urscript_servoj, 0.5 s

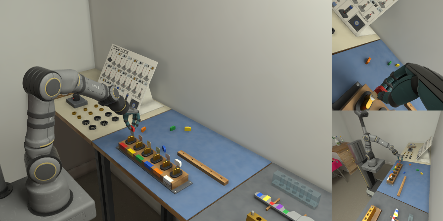R joints 14 3 31 122 -31 21 39, 479 108 109, 2 0 -100, 100 4 2, 5, tips 13 29 104, 18 47 105, 4 46 105. Torso joints 512. Base. Camera -201 -900 823, 58 67 -47, 76 -65 1
servoj([0.2434, 0.0599, 0.5373, 2.1210, -0.5346, 0.3606, 0.6890])
rq_move(241)
set_thumb([0.013, 0.029, 0.104])
set_index([0.018, 0.047, 0.105])
set_middle([0.004, 0.046, 0.105])
set_torso([0.512])
set_base([0.000, 0.000, 0.0000])

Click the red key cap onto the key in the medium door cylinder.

servoj([0.2232, 0.0840, 0.5217, 2.1361, -0.6198, 0.3344, 0.7734])
rq_move(255)
set_thumb([0.014, 0.039, 0.101])
set_index([0.018, 0.040, 0.103])
set_middle([0.004, 0.042, 0.103])
